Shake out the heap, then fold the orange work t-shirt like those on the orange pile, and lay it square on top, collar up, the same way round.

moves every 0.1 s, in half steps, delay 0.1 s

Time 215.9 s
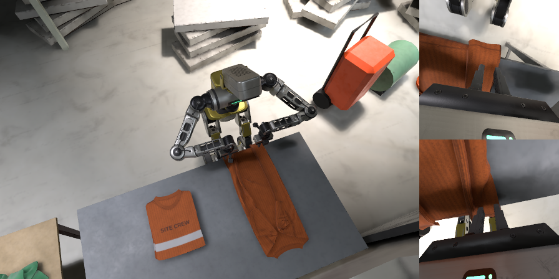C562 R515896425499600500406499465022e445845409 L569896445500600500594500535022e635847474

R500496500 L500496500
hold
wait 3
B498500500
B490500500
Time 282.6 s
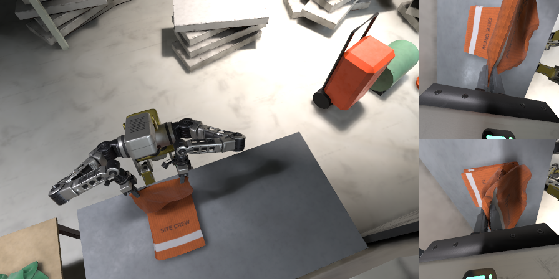C562 R400834345532589468473540587008e317807341 L454834363492589455470541586008e524809406

R507518477506500502500 L507518477506500502500
R507518477506500502500 L507518477506500502500
R507520477506500502500 L509520478506500502500
R507518477506500502500 L507520477506500502500
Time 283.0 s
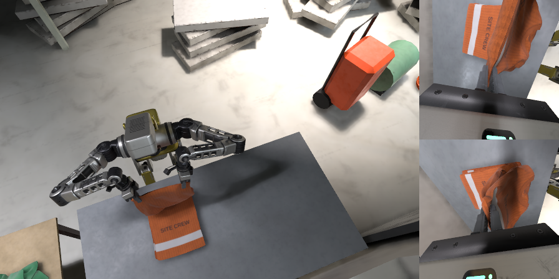C562 R402838340531591472472537589008e317809340 L456838357491591459470537588008e524812405

R507518477506500502500 L507518477506498502500
R507520477506500502500 L507518477506498502500e501504498
R507520477506500502500 L507520477506500502500
R507520479506500502500 L507520479506500502500
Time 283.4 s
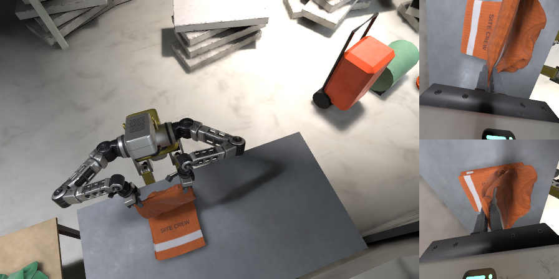C562 R403843335530593476472532590008e318812339 L457843352490593463470532590008e524814404

R507520479506500502500 L507520479508500502500
R504516482506500502500 L507516483
R504510489 L506512489504500501500
R502506494 L502504494
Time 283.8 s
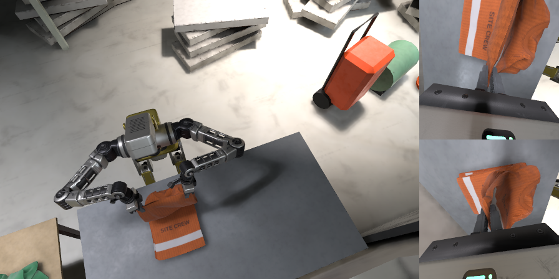C562 R405847331528594480471528592008e320814338 L459847348489594467470528591008e523816403

hold
L500500500
hold
hold
